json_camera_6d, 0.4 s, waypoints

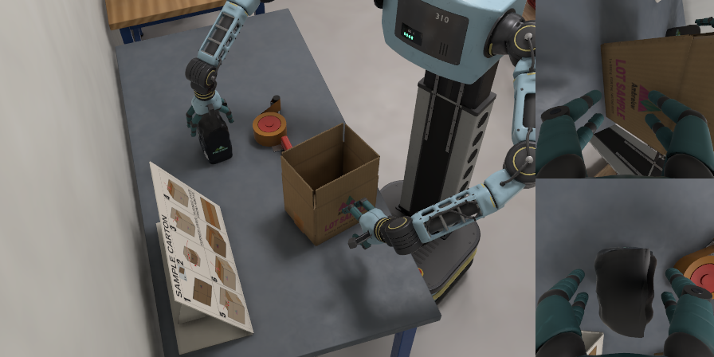R -176 -173 1820, 3 52 85, 92 -35 19, 106, tips 18 -60 131, 19 62 131, -19 61 131, -19 -61 131. L 232 111 1553, -34 -8 94, -38 -90 -22, 60, tips 18 38 131, 19 -38 131, -19 -38 131, -19 37 131. Base. Camera 2192, -7 -63 -77
{"right": {"position": [-0.176, -0.173, 1.820], "rotation": [-0.400, -0.775, 0.490, 0.916, -0.354, 0.187], "gripper": 0.106, "thumb": [0.018, -0.060, 0.131], "index": [0.019, 0.062, 0.131], "middle": [-0.019, 0.061, 0.131], "ring": [-0.019, -0.061, 0.131]}, "left": {"position": [0.232, 0.111, 1.553], "rotation": [-0.859, 0.433, -0.272, -0.384, -0.897, -0.218], "gripper": 0.060, "thumb": [0.018, 0.038, 0.131], "index": [0.019, -0.038, 0.131], "middle": [-0.019, -0.038, 0.131], "ring": [-0.019, 0.037, 0.131]}, "base": [0.000, 0.000, 0.000]}

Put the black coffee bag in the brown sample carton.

{"right": {"position": [-0.175, -0.168, 1.827], "rotation": [-0.397, -0.775, 0.491, 0.917, -0.348, 0.194], "gripper": 0.093, "thumb": [0.018, -0.053, 0.132], "index": [0.019, 0.052, 0.134], "middle": [-0.019, 0.051, 0.134], "ring": [-0.019, -0.052, 0.134]}, "left": {"position": [0.232, 0.111, 1.553], "rotation": [-0.859, 0.434, -0.271, -0.383, -0.897, -0.219], "gripper": 0.060, "thumb": [0.018, 0.038, 0.131], "index": [0.019, -0.038, 0.131], "middle": [-0.019, -0.038, 0.131], "ring": [-0.019, 0.038, 0.131]}, "base": [0.000, 0.000, 0.000]}
